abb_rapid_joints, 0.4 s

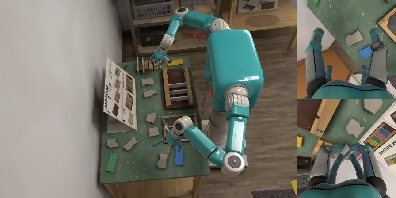R joints 58 59 -52 125 58 -86 77, 459 -213 115, 43 8 -90, 90 -8 42, 24, tips 0 -18 123, 18 0 123, 0 19 123, -19 0 123. L joints 20 85 -13 133 -116 87 -41, 398 425 146, 43 18 -89, 4 -98 -18, 126, tips 0 73 123, 73 0 123, 0 -73 123, -73 0 123. Torso joints 445. Base. Camera 348 1031 1509, 9 -56 -82, -99 -1 -11
T_ROB_R: MoveAbsJ [57.6,59.0,-52.5,125.0,58.4,-85.9,76.9], vmax, fine, tool0;
T_ROB_R: g_MoveTo 24.1;
T_ROB_R: Set_thumb [0.0,-18.5,123.1];
T_ROB_R: Set_index [18.5,0.0,122.8];
T_ROB_R: Set_middle [0.0,19.0,122.7];
T_ROB_R: Set_ring [-18.9,0.0,123.3];
T_ROB_L: MoveAbsJ [19.6,84.8,-13.1,132.8,-116.4,87.4,-40.8], vmax, fine, tool0;
T_ROB_L: g_MoveTo 126.1;
T_ROB_L: Set_thumb [0.0,72.7,123.1];
T_ROB_L: Set_index [72.8,0.0,123.1];
T_ROB_L: Set_middle [0.0,-72.8,123.1];
T_ROB_L: Set_ring [-72.8,0.0,123.1];
Set_torso [445.3];
Set_base [0.0,0.0,0.0];

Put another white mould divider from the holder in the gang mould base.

T_ROB_R: MoveAbsJ [60.2,54.8,-50.2,97.7,70.9,-89.7,77.4], vmax, fine, tool0;
T_ROB_R: g_MoveTo 24.3;
T_ROB_R: Set_thumb [0.0,-19.1,123.0];
T_ROB_R: Set_index [18.3,0.0,122.8];
T_ROB_R: Set_middle [0.0,19.1,122.7];
T_ROB_R: Set_ring [-18.8,0.0,122.6];
Set_base [0.1,0.0,0.0];
